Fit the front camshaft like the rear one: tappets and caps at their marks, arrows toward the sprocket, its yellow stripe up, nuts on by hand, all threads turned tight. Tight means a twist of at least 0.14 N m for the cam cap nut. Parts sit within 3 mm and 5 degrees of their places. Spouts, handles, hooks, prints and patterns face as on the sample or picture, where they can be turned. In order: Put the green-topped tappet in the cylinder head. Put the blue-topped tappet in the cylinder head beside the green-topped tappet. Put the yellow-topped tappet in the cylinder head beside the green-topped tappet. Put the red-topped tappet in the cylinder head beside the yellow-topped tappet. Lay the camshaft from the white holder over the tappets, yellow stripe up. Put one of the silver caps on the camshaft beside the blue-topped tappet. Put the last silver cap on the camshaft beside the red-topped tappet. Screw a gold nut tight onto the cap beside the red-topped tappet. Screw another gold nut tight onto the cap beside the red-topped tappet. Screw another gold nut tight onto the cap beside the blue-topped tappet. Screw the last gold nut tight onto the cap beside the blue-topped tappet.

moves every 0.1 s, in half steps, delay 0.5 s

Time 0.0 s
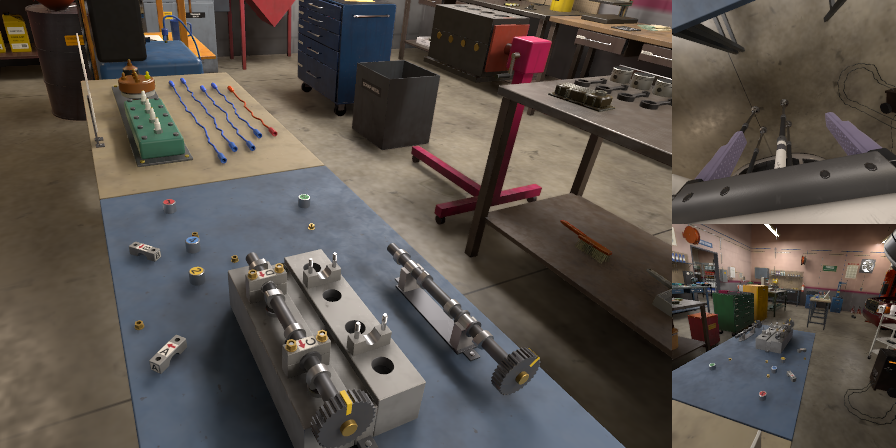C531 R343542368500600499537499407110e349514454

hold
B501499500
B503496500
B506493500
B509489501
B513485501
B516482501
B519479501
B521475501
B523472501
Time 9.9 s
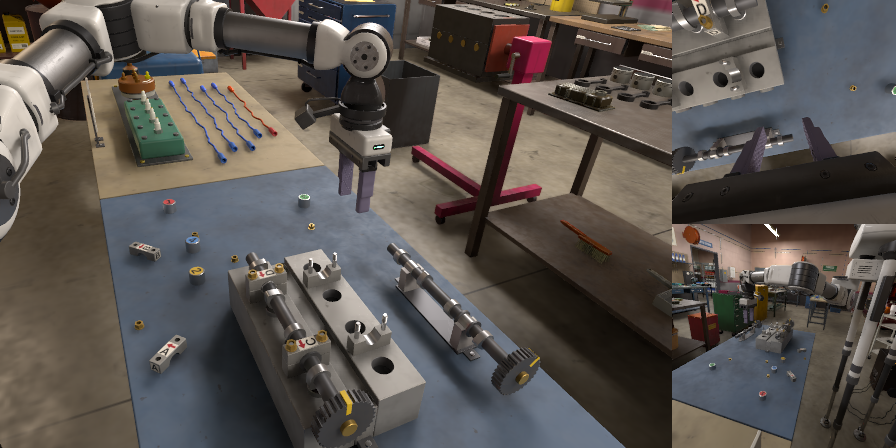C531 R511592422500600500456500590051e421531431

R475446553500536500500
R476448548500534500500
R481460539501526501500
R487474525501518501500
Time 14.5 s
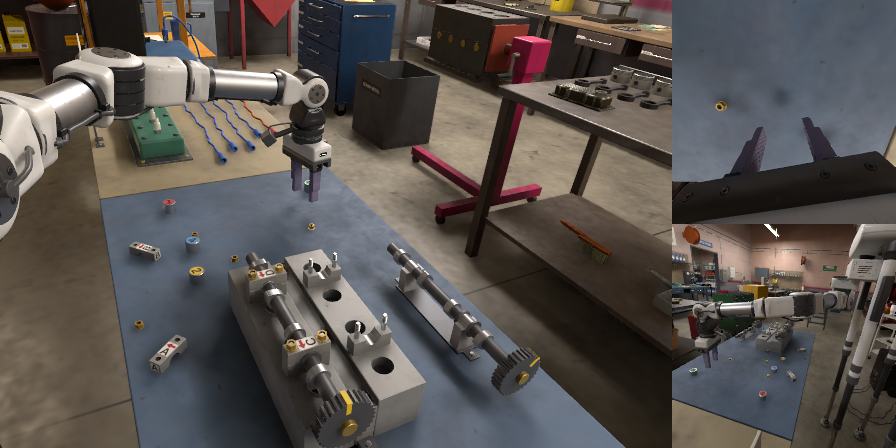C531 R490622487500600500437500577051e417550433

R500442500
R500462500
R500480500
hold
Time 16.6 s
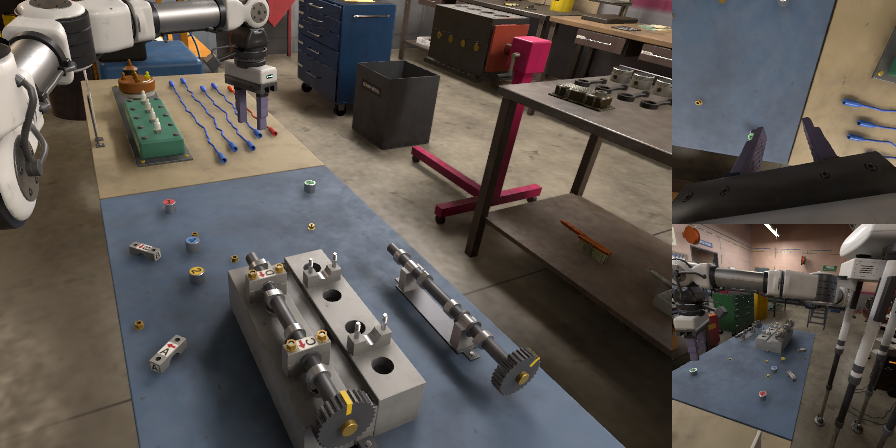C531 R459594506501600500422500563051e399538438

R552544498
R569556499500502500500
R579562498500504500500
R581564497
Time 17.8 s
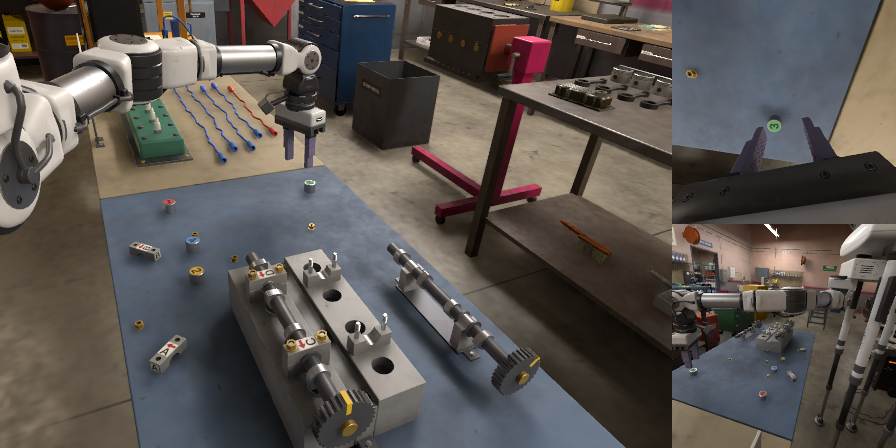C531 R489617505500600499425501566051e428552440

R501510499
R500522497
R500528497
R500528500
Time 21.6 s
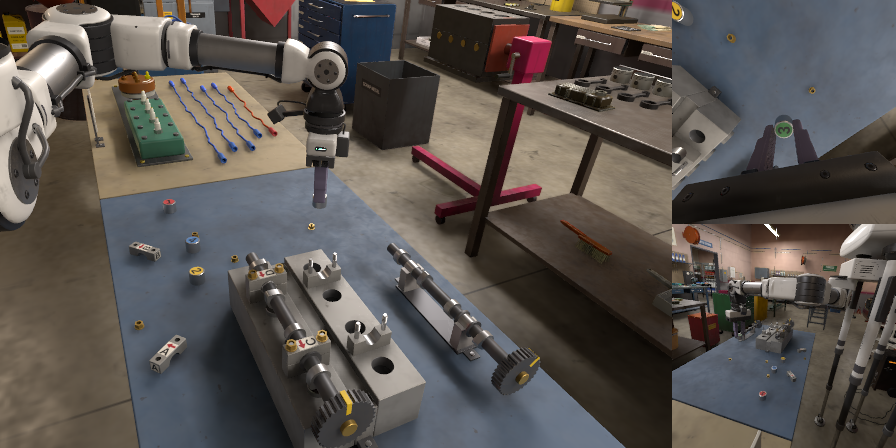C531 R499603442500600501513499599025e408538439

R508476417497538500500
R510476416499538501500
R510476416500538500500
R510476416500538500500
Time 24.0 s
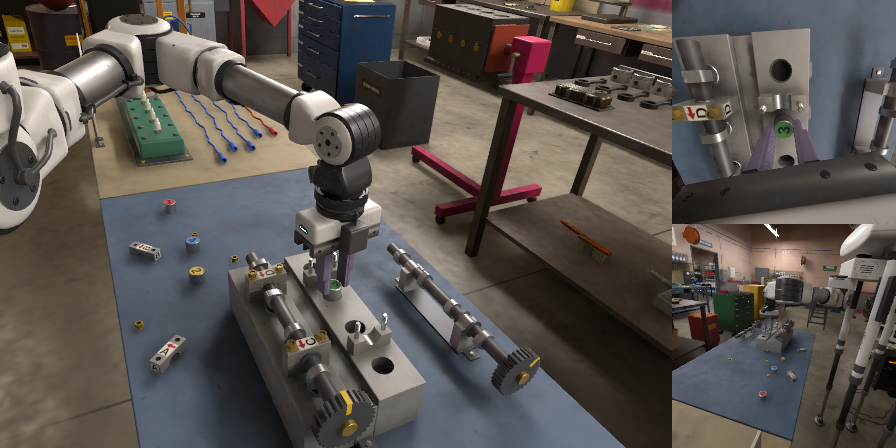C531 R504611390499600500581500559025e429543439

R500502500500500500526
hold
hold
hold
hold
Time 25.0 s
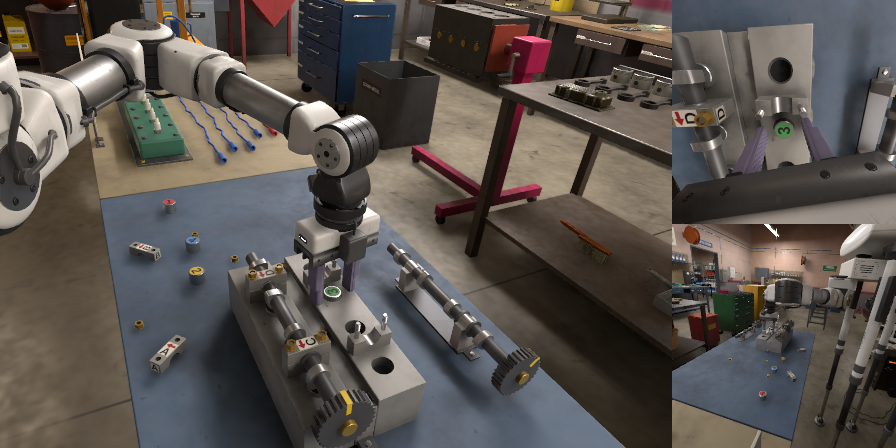C531 R504614390500600500581500559051e429544439

R472420523500496500500
R444444542500492500500
R422472557500490500500
R415490564500490500500
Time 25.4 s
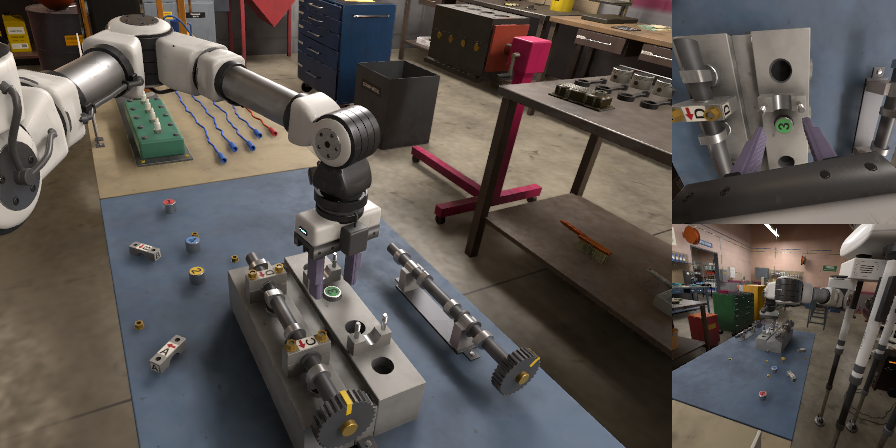C531 R504607390500600500581500559051e428541439

R415502564499488501500
R416514565499488501500
R417526564500490500500
R418534561501490501500
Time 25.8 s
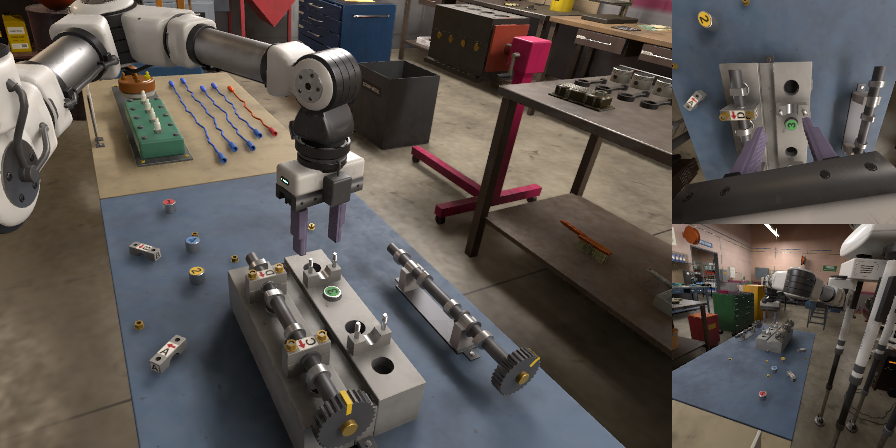C531 R493594398500600500578500563051e411535439

R422540560501490501500
R423546558500490500500e413532457
R425552557500490500500e419534455
R425552557500490500500e432528454
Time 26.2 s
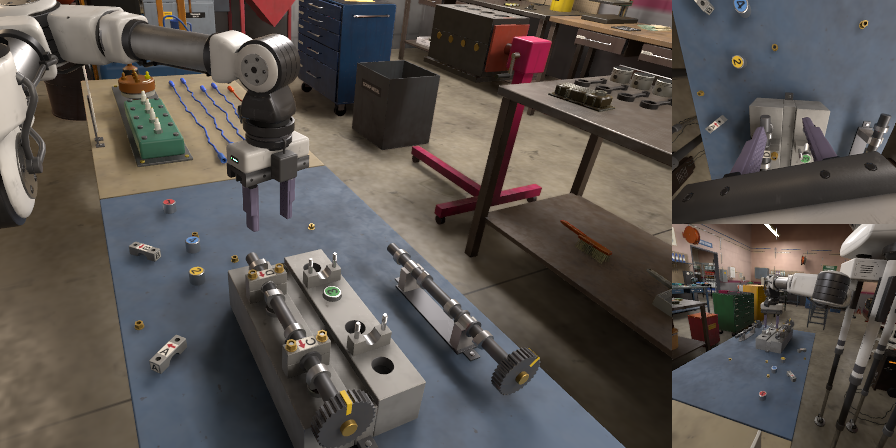C531 R475597413501600500572500569051e386538434

R428550557501490501500e439526456
R429548556501490501500
R440542547500492500500
R456530532500494500500
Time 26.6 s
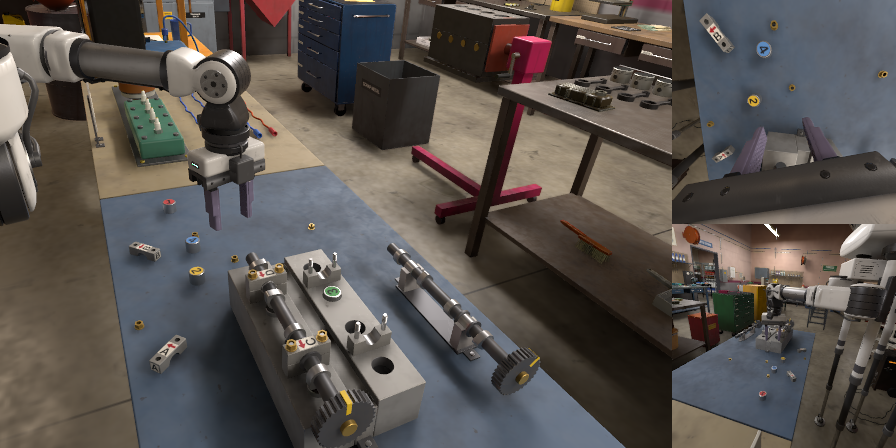C531 R458607426501600500567500574051e366545425

R474518518
hold
hold
R500500500
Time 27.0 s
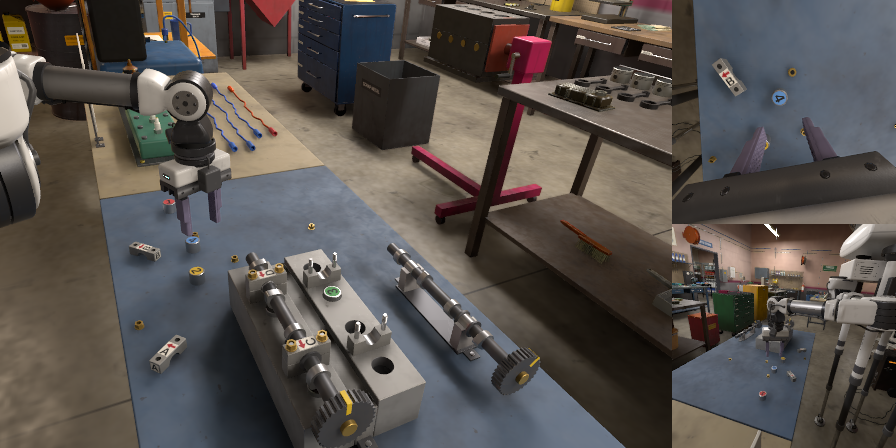C531 R443617438500600500562500579051e355550416

hold
R500506500500498500500
R501516501
R501524501
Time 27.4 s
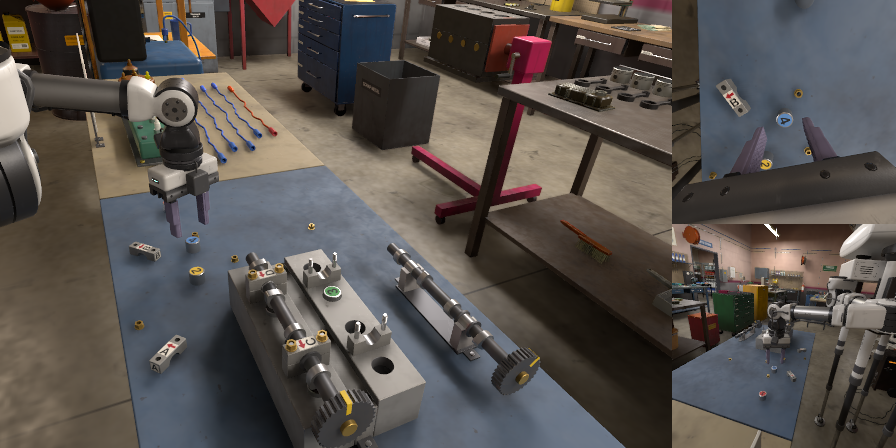C531 R439620440500600500561500580051e353551414

R501528501
R501526501
R500520500
R500512500
hold
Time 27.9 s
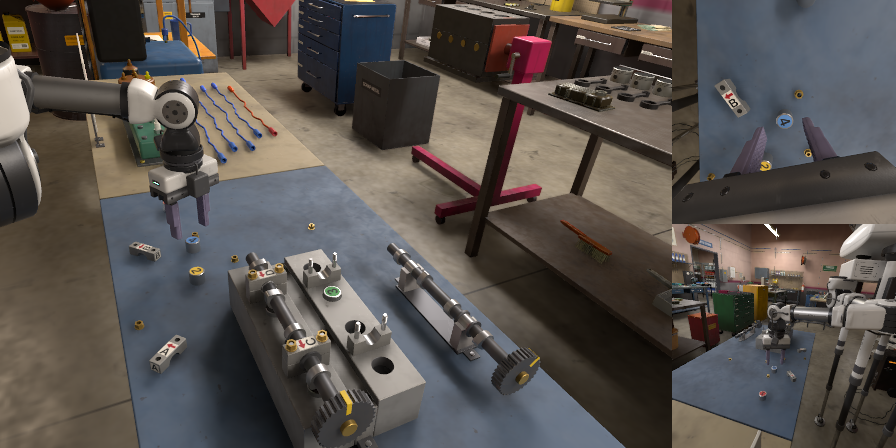C531 R439622440500600500560500580051e353552414

hold
hold
R500500500500500500460
R500500500500500500460
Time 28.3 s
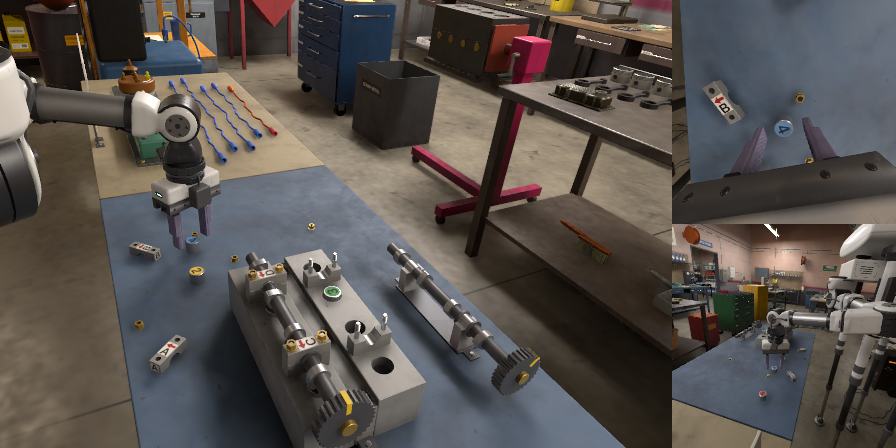C531 R439627440500600500560500580051e353554415

R500500500500500500460
hold
R500500500500500500460
R500500500500500500469
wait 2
R501490499
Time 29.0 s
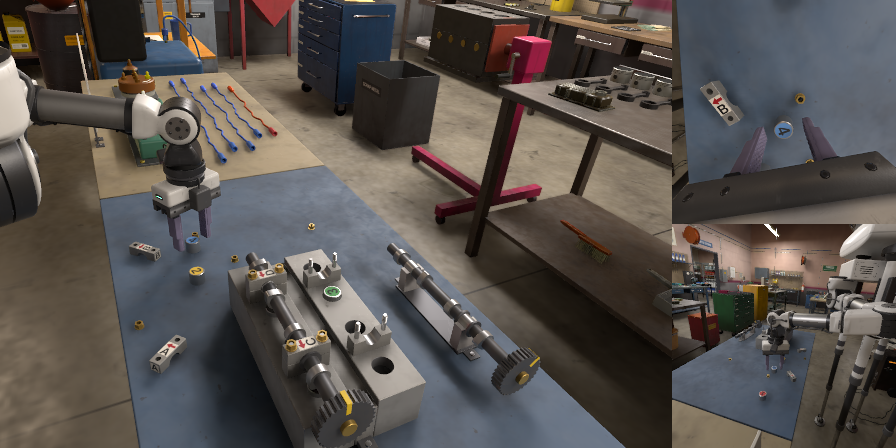C531 R440627440500600500560500580038e353555415

R503470497500498500500
R513458491500482500500
R534462480500456500500
R550470471500438500500e535502530
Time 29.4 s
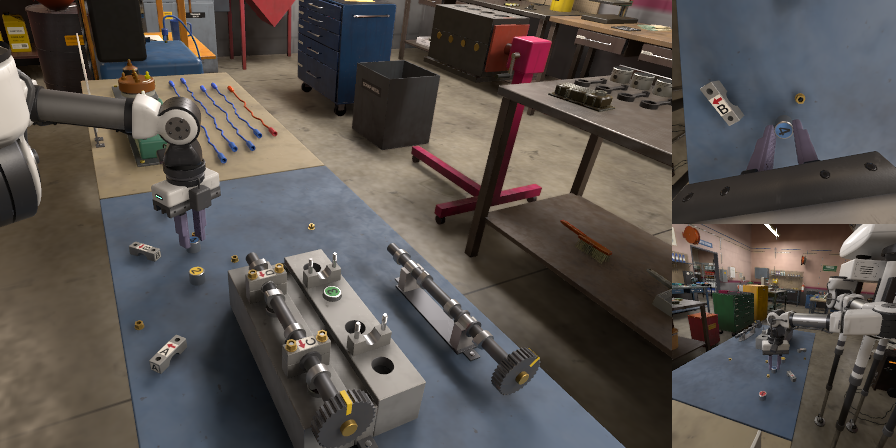C531 R440627440500600500560500580025e353555415

R555474469500430500500e542502535
R557474467500428500500e542502535
R556472466500430500500
R557472467500430500500
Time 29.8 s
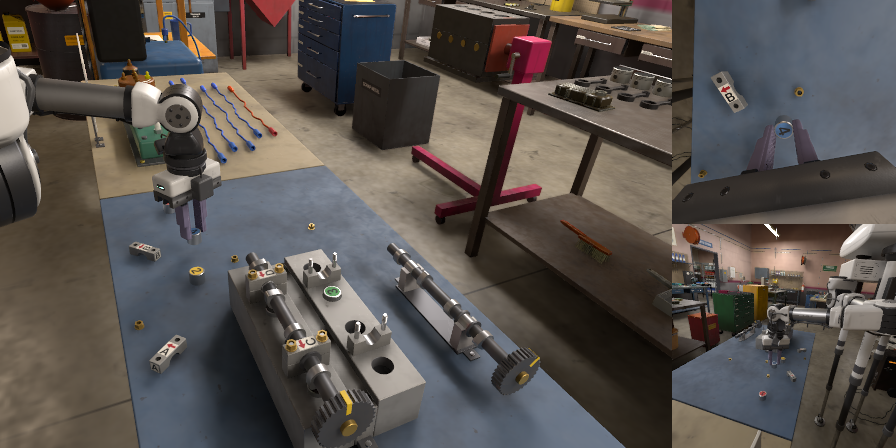C531 R443620438500600500546500589025e355551416

R554476467500428500500
R554474467500428500500
R554474467500430500500
R557474467500430500500
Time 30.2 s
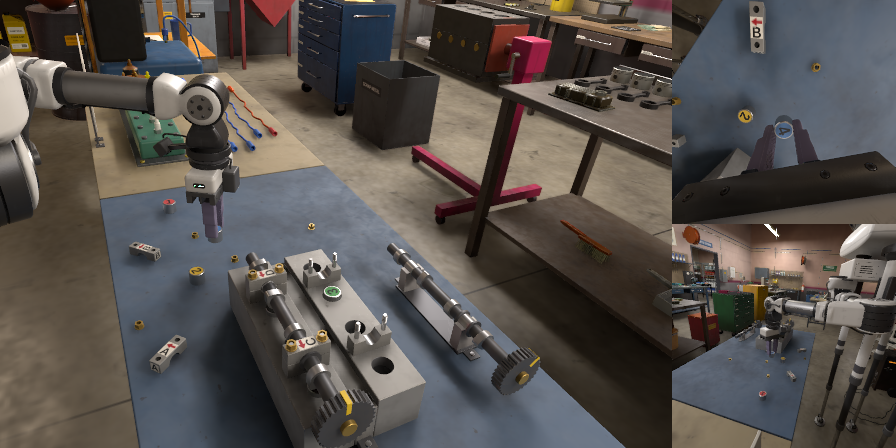C531 R455614431500600500496500600025e365551424

R557476467500428500500
R555480469500428500500
R555482469501428499500e567490520
R556486466501428499500e566492519
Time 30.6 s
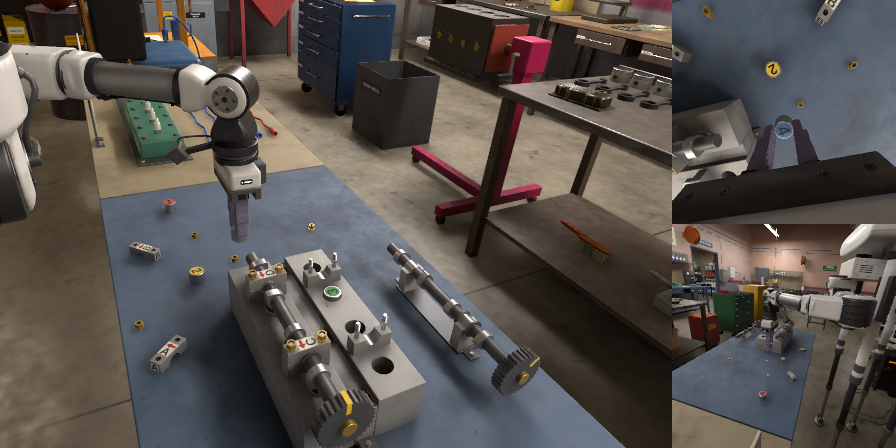C531 R467609423500600500446500584025e377549431

R556488466500430500500e569488516
R555490469500430500500e569486513
R553492469500432500500e566494510
R544494474500442500500e555496507
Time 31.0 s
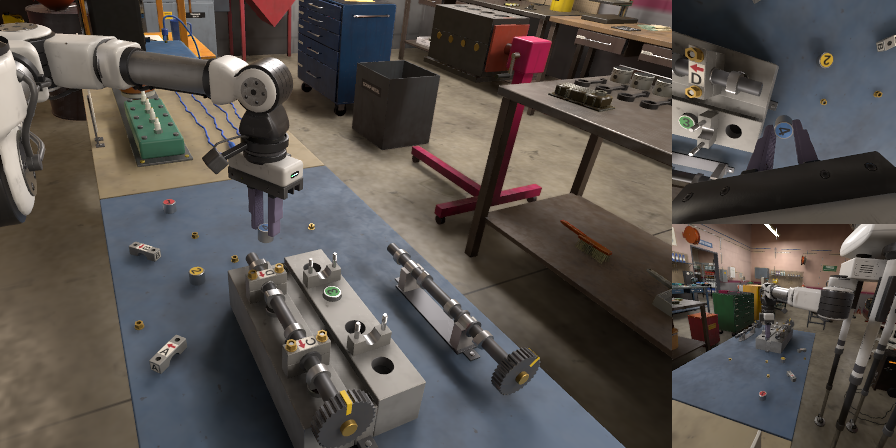C531 R480604416500600500410500544025e391546437

R532496482500458500500e538490503
R519498491501476499500e523496501
R507500496501490499500e508500500
R501500499
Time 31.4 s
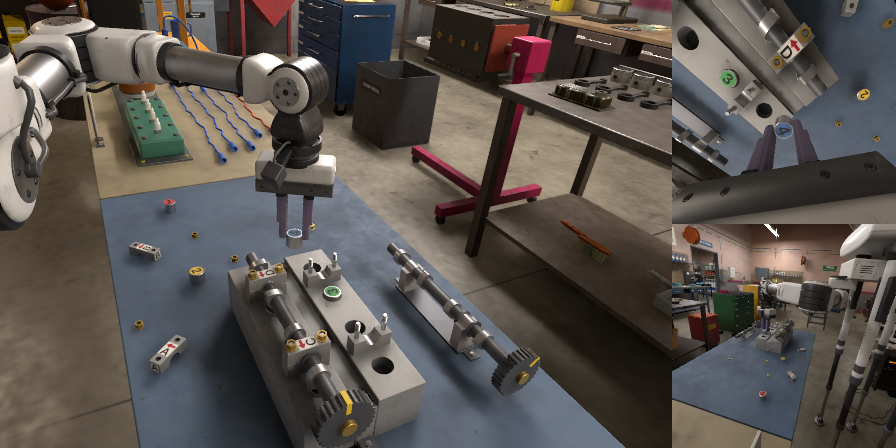C531 R491602409500600500400500494025e406544440

hold
hold
R499514499
R499530499
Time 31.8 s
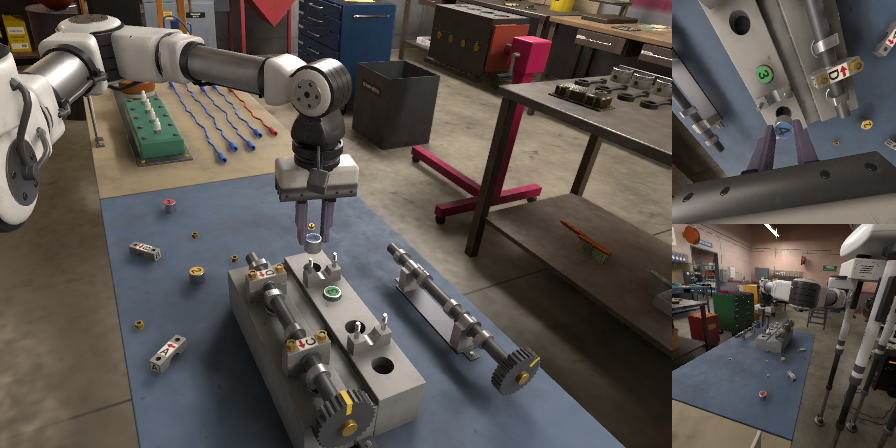C531 R496601406500600500404500473025e411543440

R500540500
R500540500
R500532500
R500524500
R500520500
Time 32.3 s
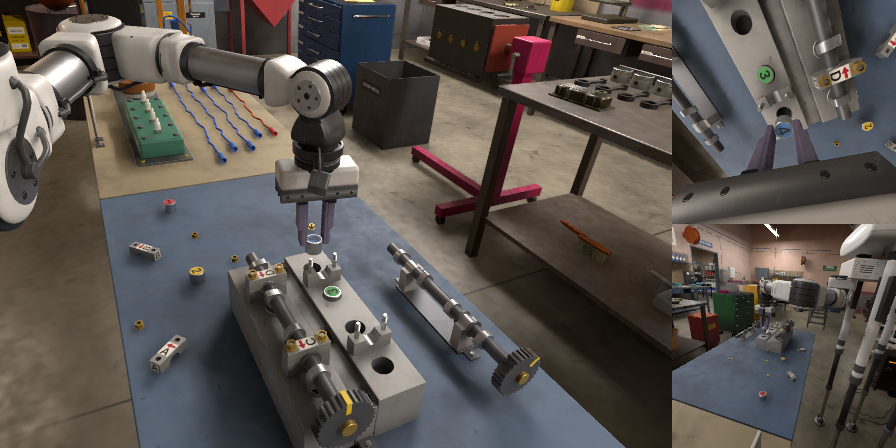C531 R496603406500600500404500473025e411544440

R500516500
hold
hold
hold
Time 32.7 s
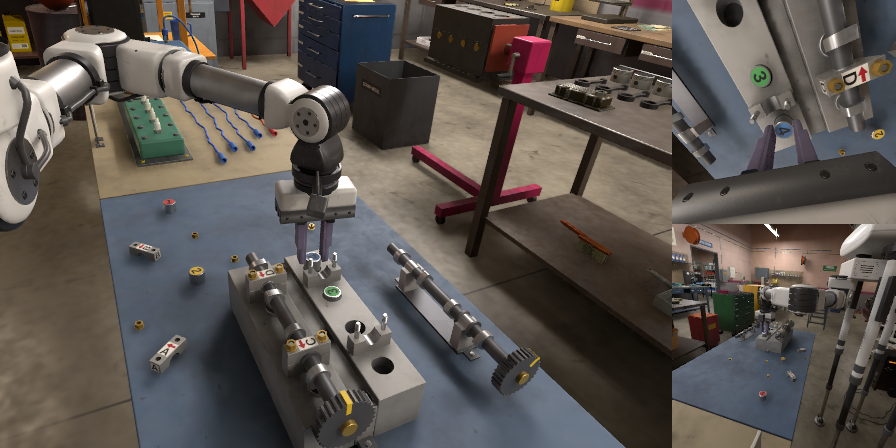C531 R496611406500600500404500473025e412548440

hold
R500504500499500501526
hold
hold
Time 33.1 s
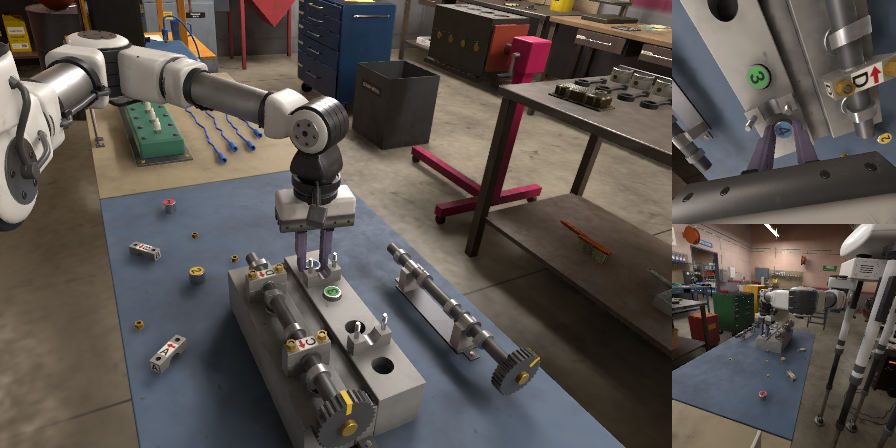C531 R496614406501600500404501473025e412549440

hold
hold
R500500500
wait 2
R500490500
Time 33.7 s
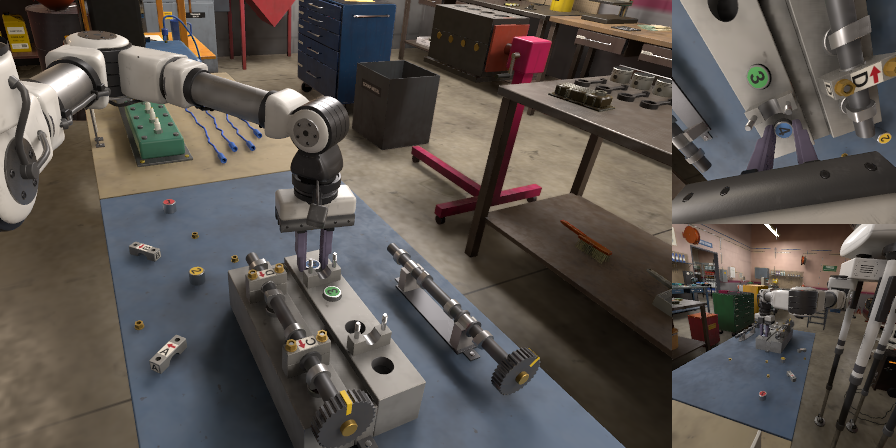C531 R496614406500600500404500473033e412549440

R500470500
R486446502500498500500
R464428508500494500500
R437434514500492500500
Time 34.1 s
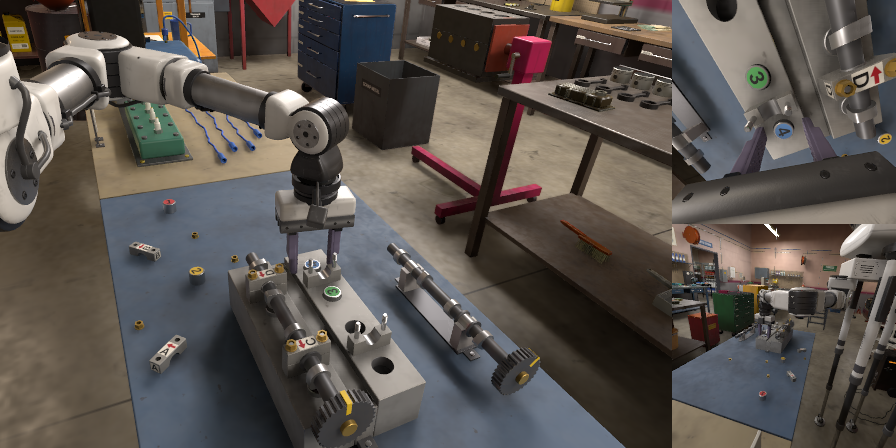C531 R496614406500600500404500473051e412549440

R416458517500490500500e403488482
R403492521500488500500
R403526521500488500500
R407548519499488501500
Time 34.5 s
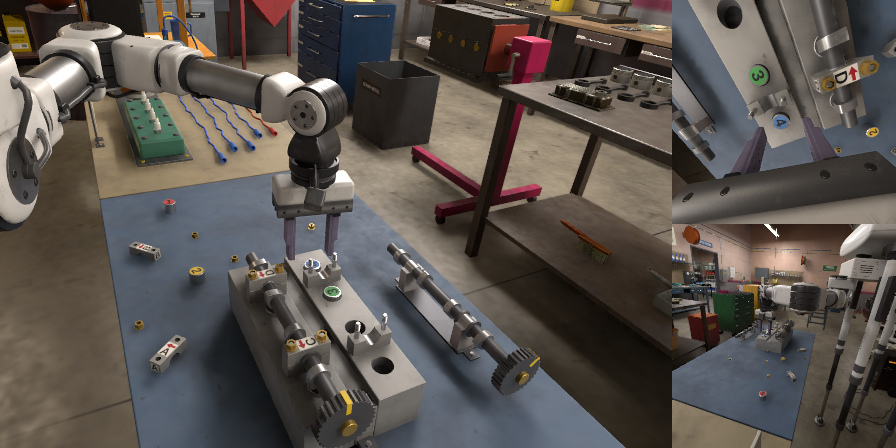C531 R492603407500600500404500471051e407543440

R411560518499488501500
R414564518500488500500
R418562517500490500500
R431554514501492501500
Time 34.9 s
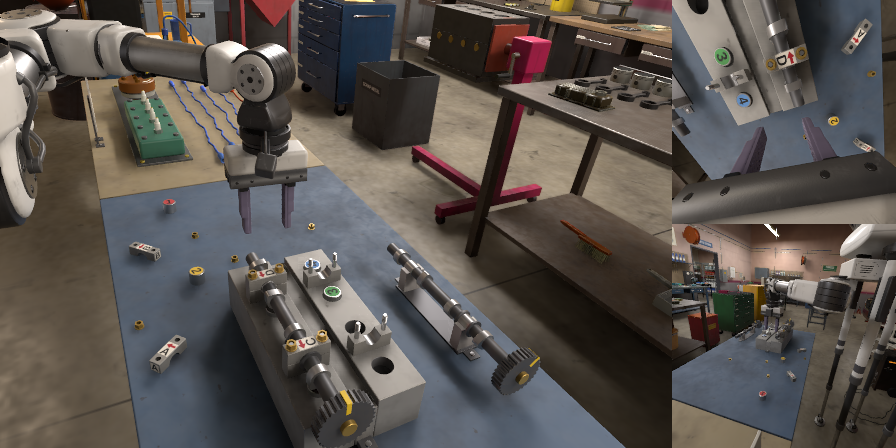C531 R473601411501600500407501463051e384543434

R451538509501494501500
R473522506500496500500
R489510502
hold
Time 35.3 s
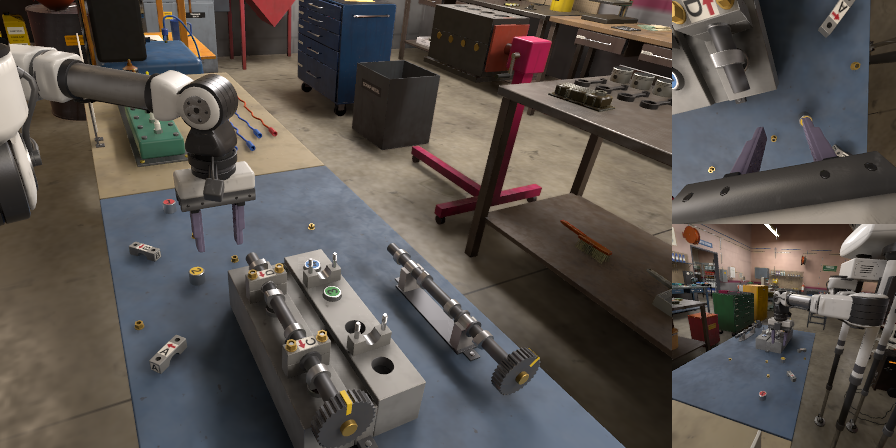C531 R454614415501600500411501455051e363550423

hold
R501510501
R503522503
R504528502
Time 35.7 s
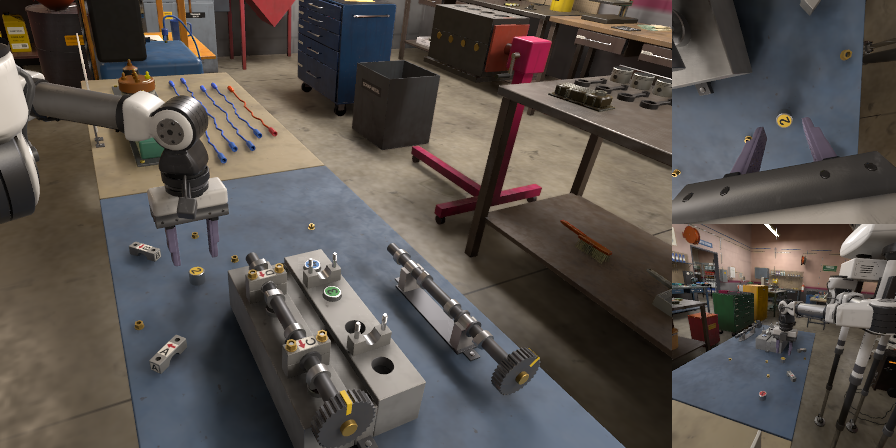C531 R447620417501600500412501452051e356552417

R503526500
R500522500500498500500
R500516500
R500508500
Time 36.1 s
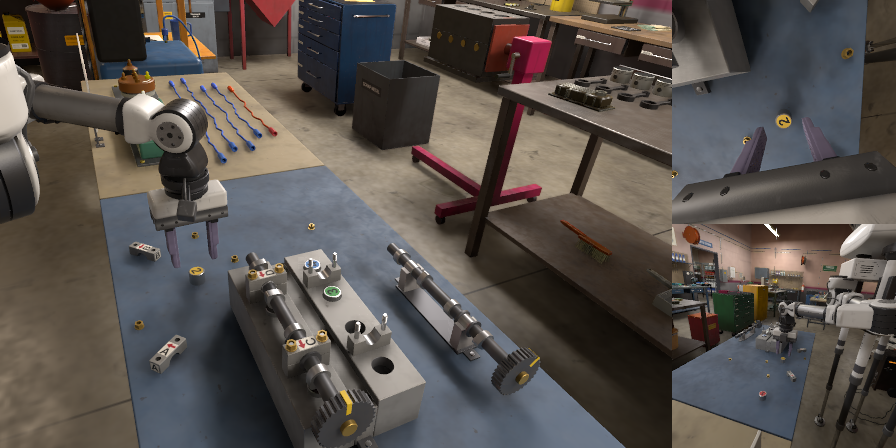C531 R447622417500600500412500452051e356553417

hold
hold
R500500500500500500460
R500500500500500500460
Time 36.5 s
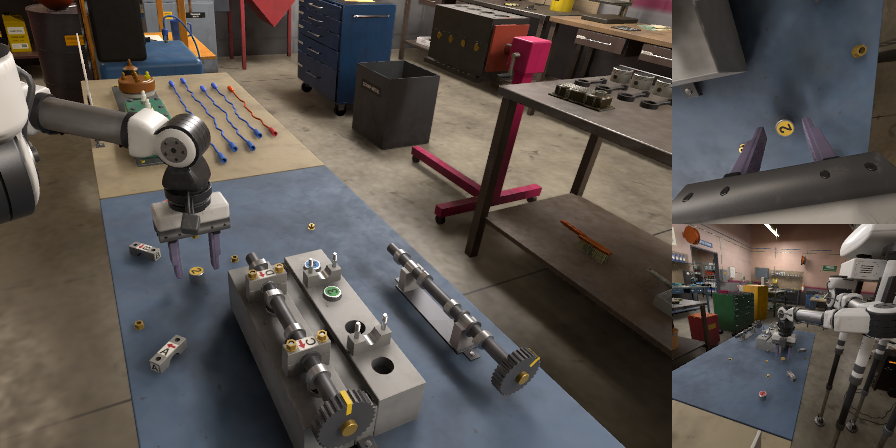C531 R447627417500600500412500452051e357555418

R500500500500500500460
hold
R500500500500500500460
R500500500500500500472
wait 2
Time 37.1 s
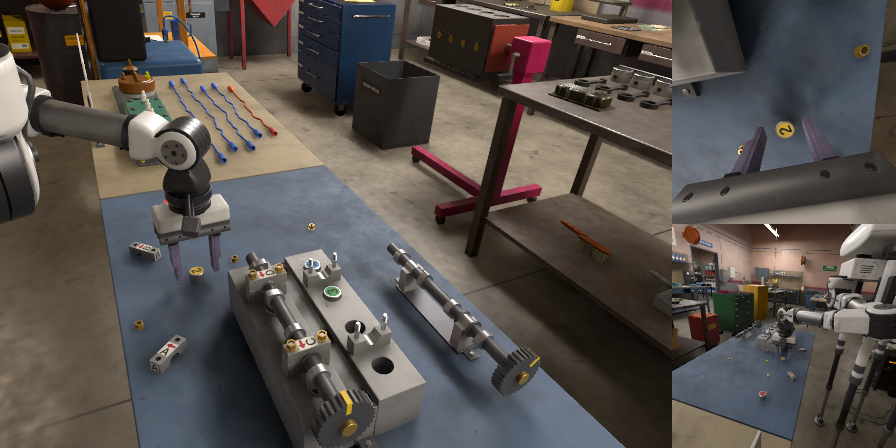C531 R447627417500600500412500452049e357556418

R500490500
R500472500500502500500
R512452495500516500500e511480509
R530436489500540500500e531472526
R545428484500558500500
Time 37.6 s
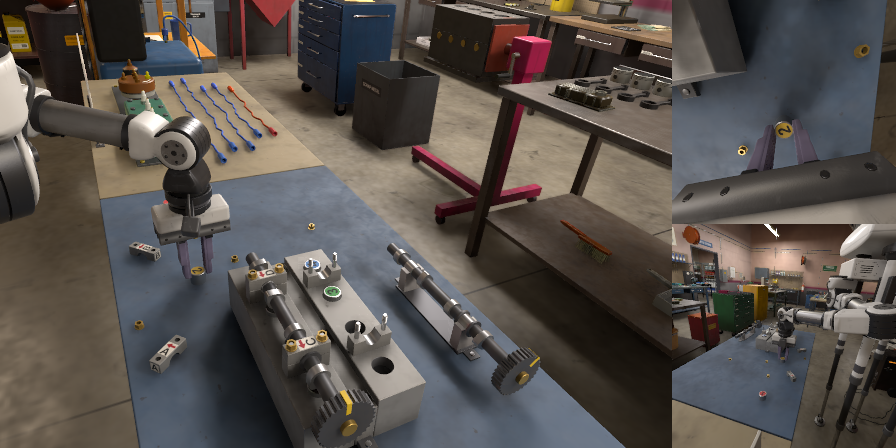C531 R447627417500600500412500452025e357556418

R551426481499564501500
R552426480499566501500
R552428480500566500500
R549432477500566500500
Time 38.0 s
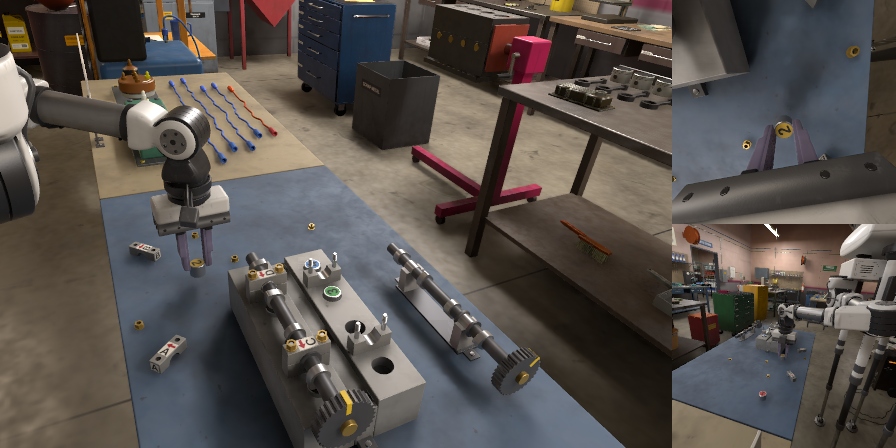C531 R449620416500600500408501460025e359551420

R545440473499568499500
R544458468499568499500e558492526
R544476468500566500500e562502527
R544490468500566500500
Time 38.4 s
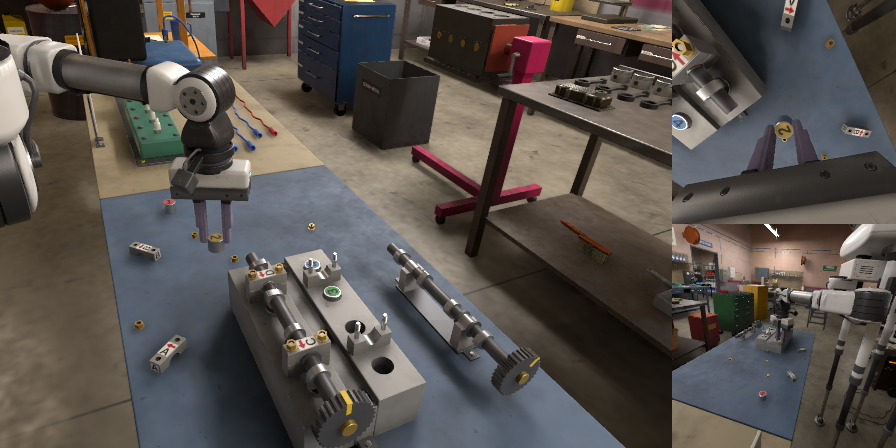C531 R460603412500600500400500507025e372542428

R543496470500568500500
R541498468500568500500
R543500467499566499500
R544500468499566499500
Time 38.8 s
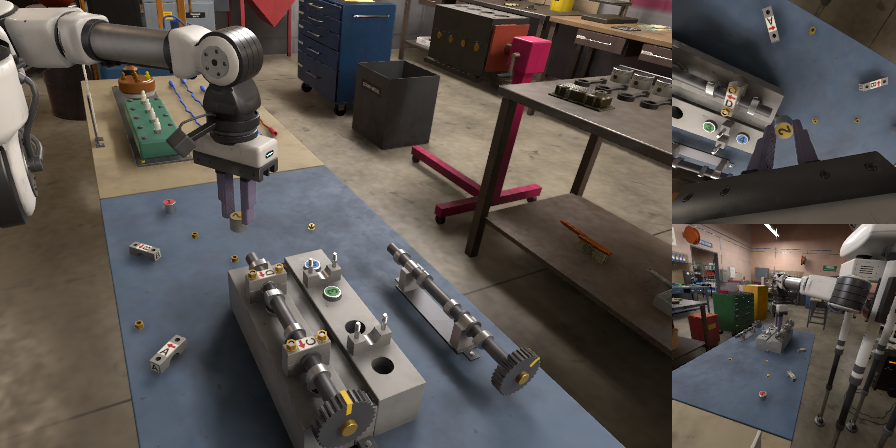C531 R470592406500600500417500555025e385539434

R544500468500566500500
R541502468500568500500
R541506468500568500500e565516506
R543508470500566500500e569520502
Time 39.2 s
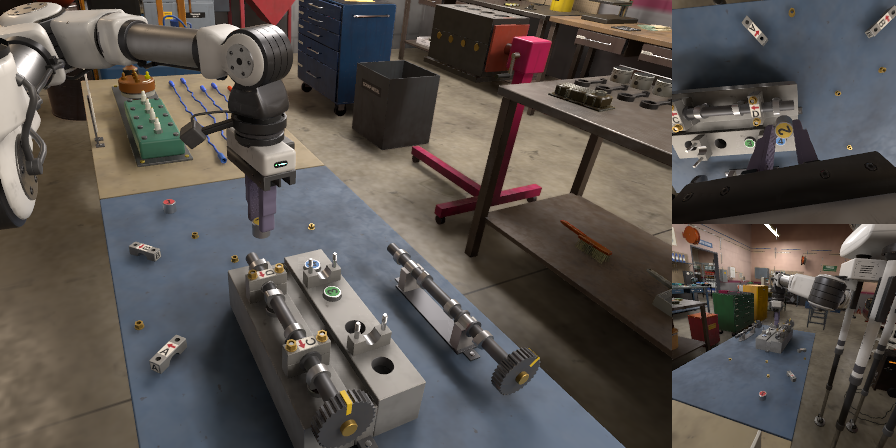C531 R479591399500600500454500589025e399541438

R543510467500566500500e565514500
R543514467500566500500e562510497
R543516467500568500500e561512496
R544518468499568499500e558516493
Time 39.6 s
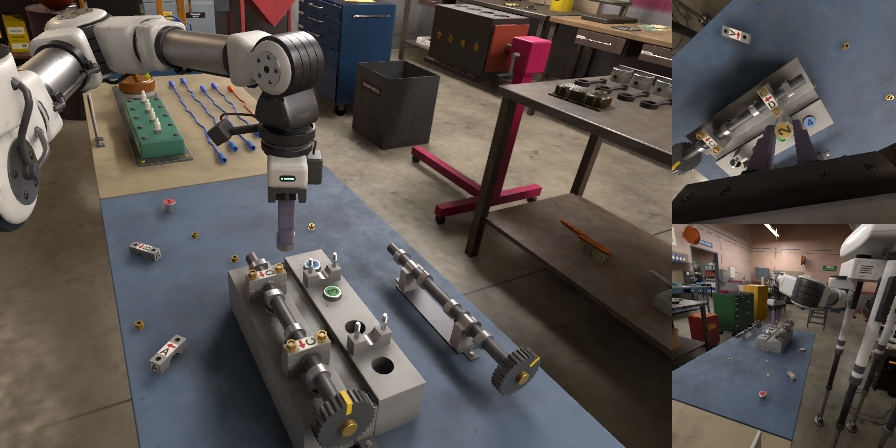C531 R489592392500600500503500600025e414543440

R544520468499568499500e559520490
R541520468500566500500
R540520469500562500500
R534518475500552500500
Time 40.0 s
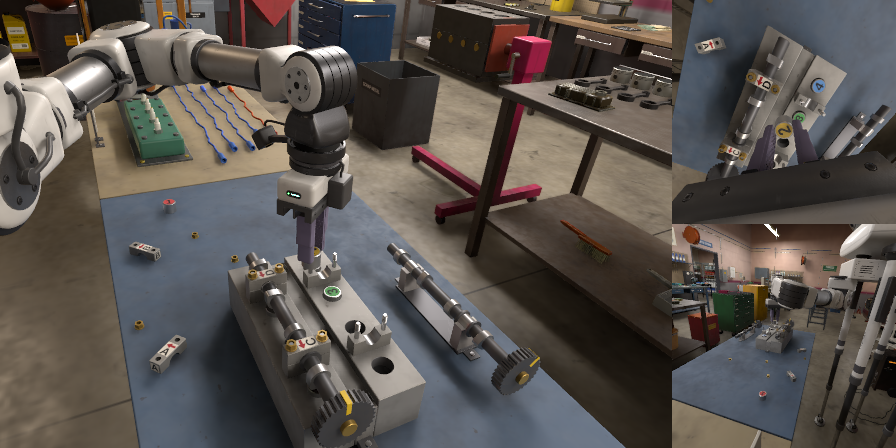C531 R498594384500600500551500586025e428545439

R524512481500538500500
R513506491500524500500
R504502496
hold
